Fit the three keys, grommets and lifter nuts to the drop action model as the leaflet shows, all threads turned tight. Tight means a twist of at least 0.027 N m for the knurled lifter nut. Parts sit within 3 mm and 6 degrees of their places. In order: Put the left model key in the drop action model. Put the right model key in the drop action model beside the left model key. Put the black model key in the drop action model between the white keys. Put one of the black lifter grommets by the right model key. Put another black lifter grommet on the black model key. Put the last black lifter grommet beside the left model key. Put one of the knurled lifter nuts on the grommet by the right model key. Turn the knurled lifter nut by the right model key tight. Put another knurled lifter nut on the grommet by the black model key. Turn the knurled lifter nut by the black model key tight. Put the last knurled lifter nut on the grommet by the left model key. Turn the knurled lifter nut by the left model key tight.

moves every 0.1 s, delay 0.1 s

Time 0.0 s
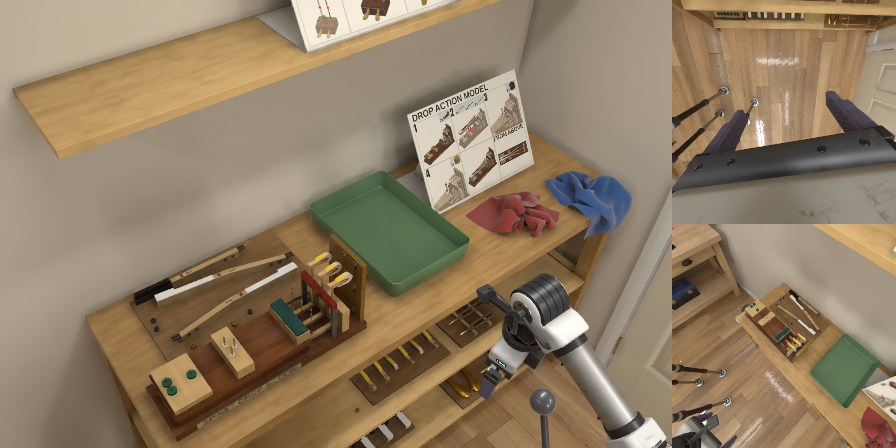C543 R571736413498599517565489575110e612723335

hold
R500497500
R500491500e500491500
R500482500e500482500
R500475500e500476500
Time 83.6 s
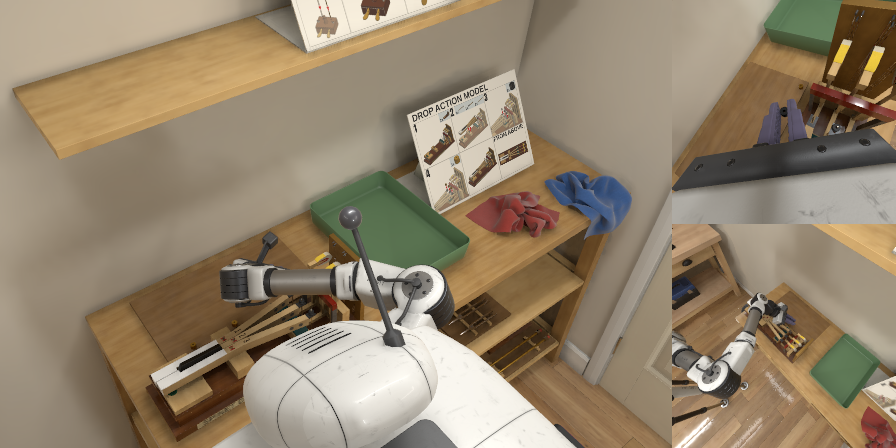C543 R467763497521563575596500474011e534703425

R519494493500486500500
R514499494500490500500
R508508497500494500500
R504516499
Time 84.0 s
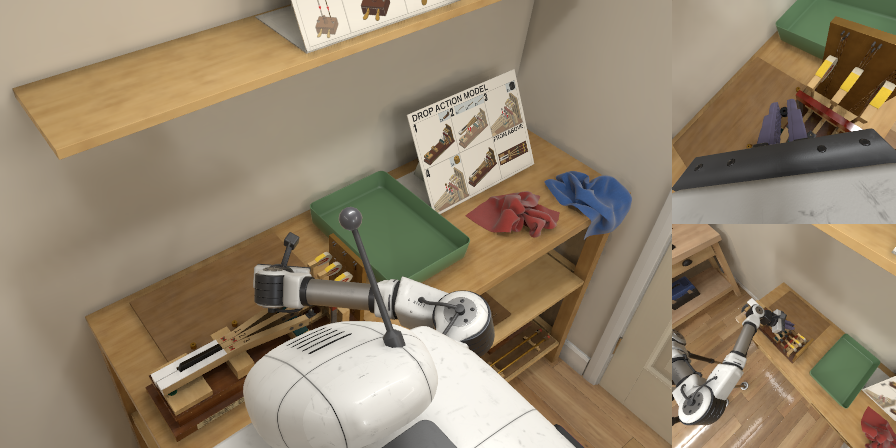C543 R473761495508563577600500490011e550706413

R501518500500499500500
R500516500
R500510499
hold
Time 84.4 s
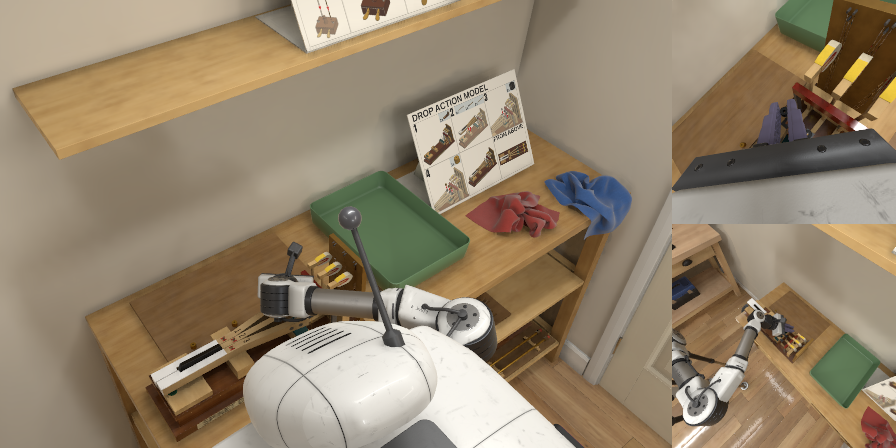C543 R474768495506563577600500493011e552710413

R500501500
hold
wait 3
R501501499
R501503498
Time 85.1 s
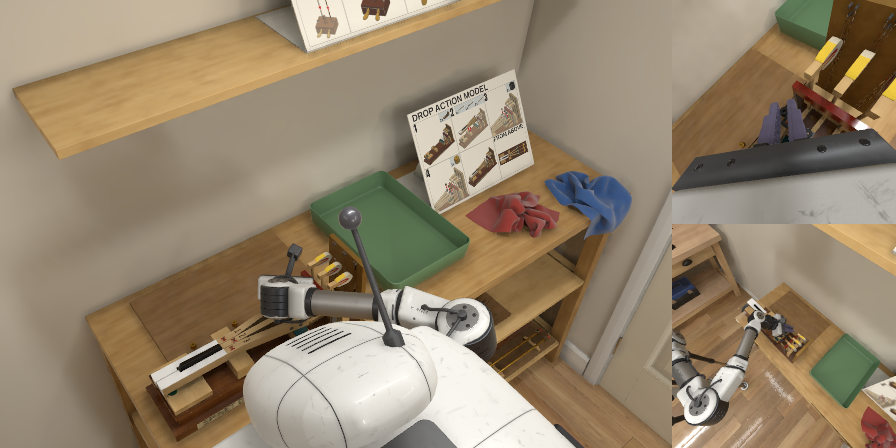C543 R474768495506563577600500493011e551711413

R501505498500500501500
R501505499
R501505500
R500505500
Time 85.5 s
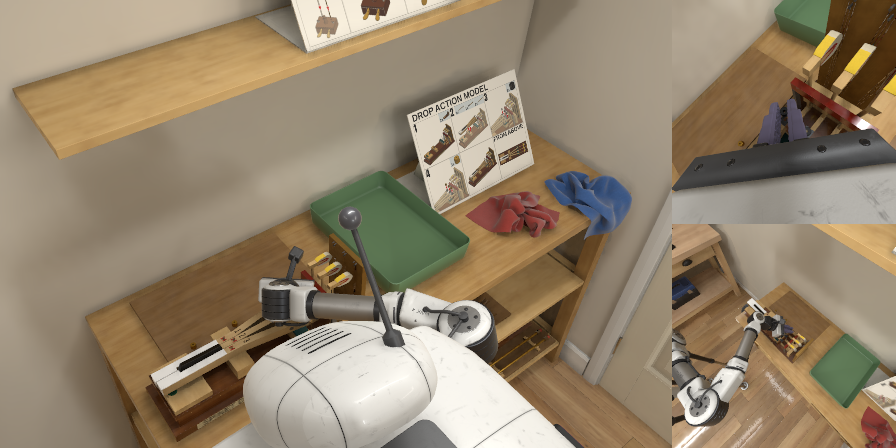C543 R475770494505563577600500493011e552712413

R500506500
R500506500
R500500500
hold
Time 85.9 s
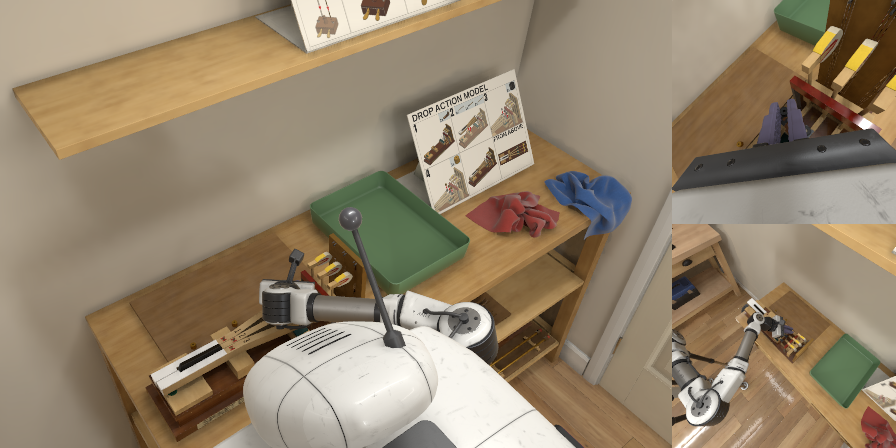C543 R475771494505562578600501493011e552713413

hold
hold
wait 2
R500495500
R500491500
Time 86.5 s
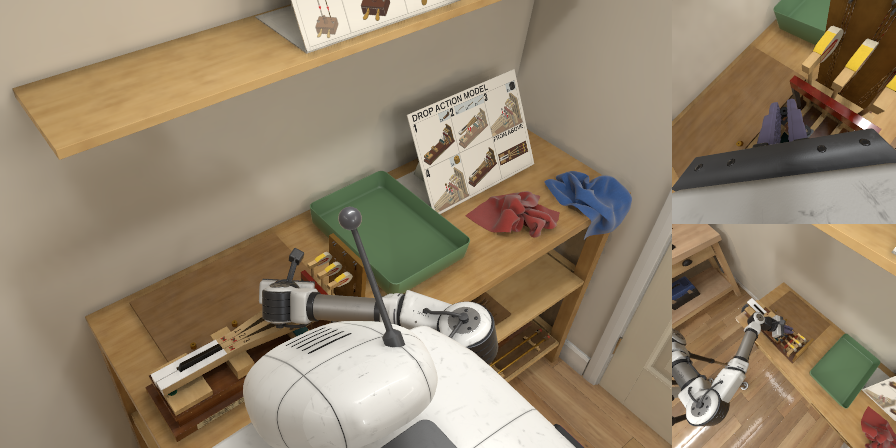C543 R475771494505563577600501493011e552713413

R500492500
hold
R500500501
hold
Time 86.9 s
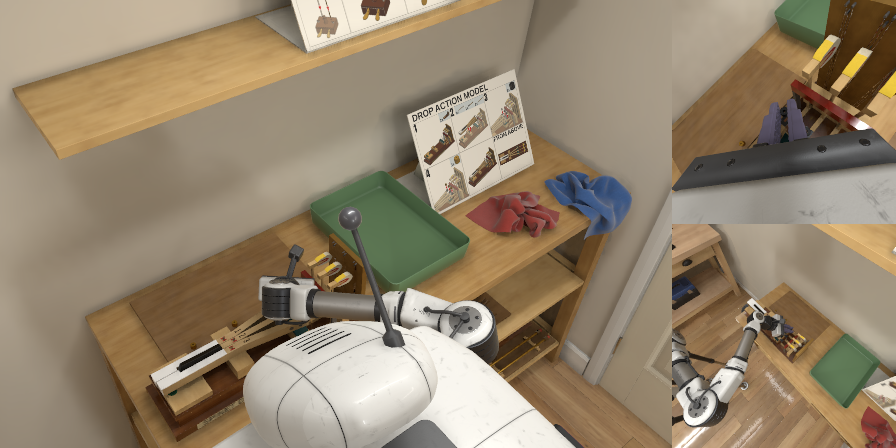C543 R475768494505563577600501493011e552711412

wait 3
R500501500
R500503500
R500505500
R500506500
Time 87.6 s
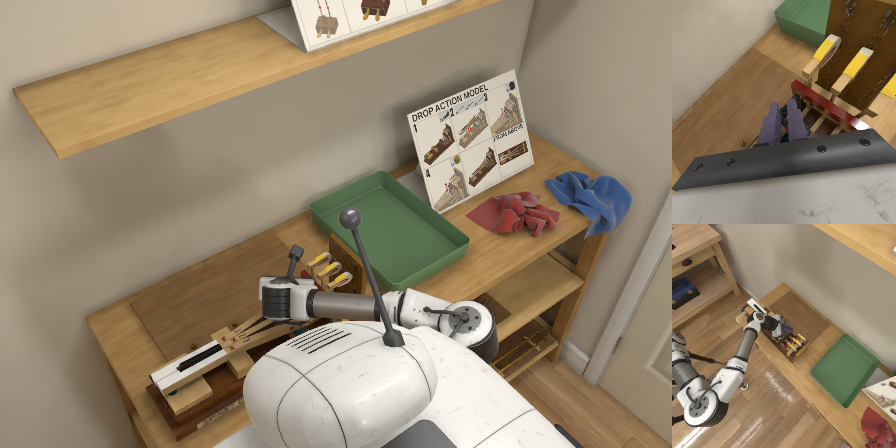C543 R475769494505563577600501493011e552712412

R500505500500500499500
R500505500
R500505500
R499505499
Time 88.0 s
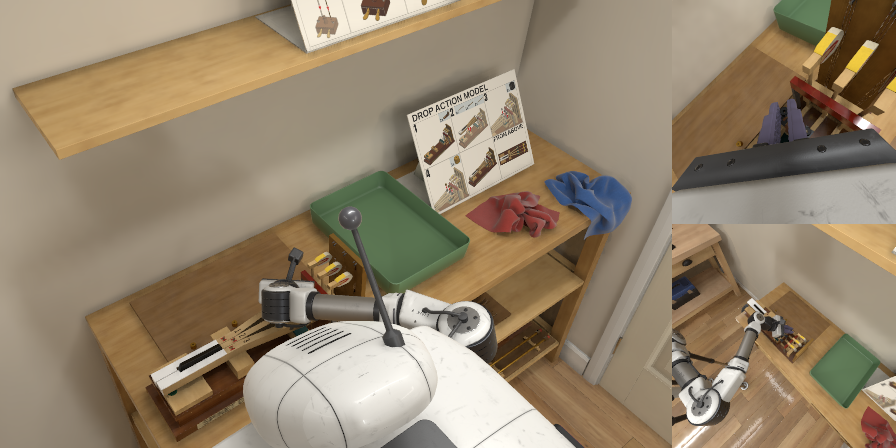C543 R475771494506563577600500493011e552713413

R500506499
R500506499
R500506499
R500506499
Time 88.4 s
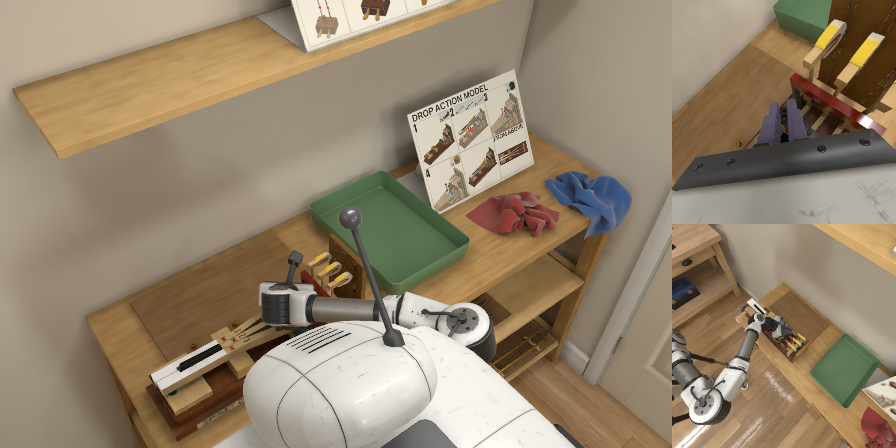C543 R475773494506563578600500493011e552714414

R500505499
hold
R500500500
hold
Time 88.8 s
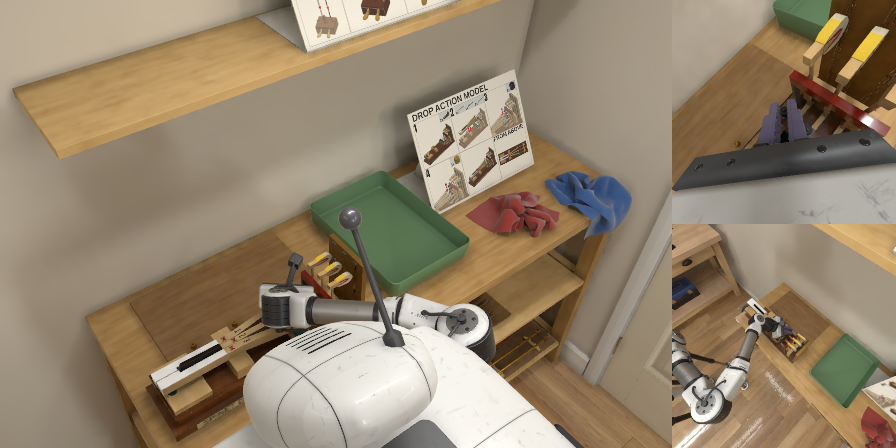C543 R475774494506563578600500493011e552715414

hold
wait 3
R500500499500500500514
R500500499500500500511
hold
